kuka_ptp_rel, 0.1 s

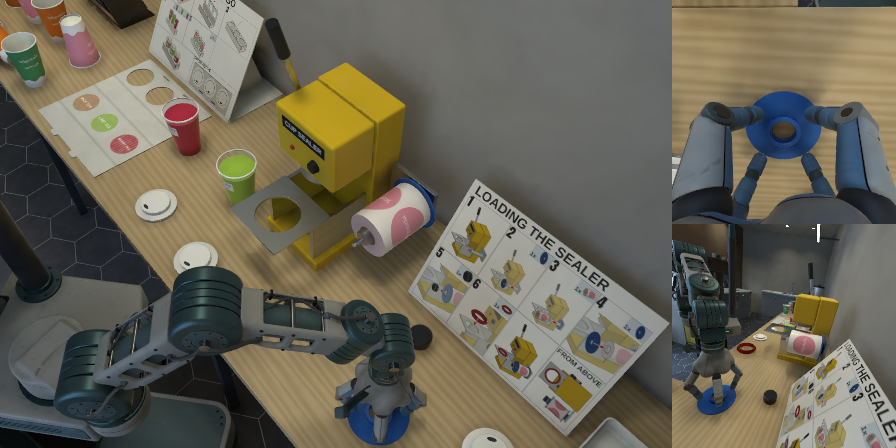R joints 26 -38 40 83 0 57 -81, 655 25 40, 0 0 -100, -6 100 0, 78, tips 0 -48 158, 49 0 158, 0 49 157, -49 0 158. Torso joints 588. Base. Camera 624 -417 1150, -8 61 -79, 99 14 1

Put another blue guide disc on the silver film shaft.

PTP_REL {A1 -0.09, A2 0.11, A3 0.65, A4 -0.05, A5 0.01, A6 -0.62, A7 -0.03}
GRIP(55.0)
SET_thumb({thumb_x 0.0, thumb_y 3.5, thumb_z 0.1})
SET_index({index_x -1.9, index_y 0.0, index_z 0.1})
SET_middle({middle_x 0.0, middle_y -1.9, middle_z 0.1})
SET_ring({ring_x 2.9, ring_y 0.0, ring_z 0.1})
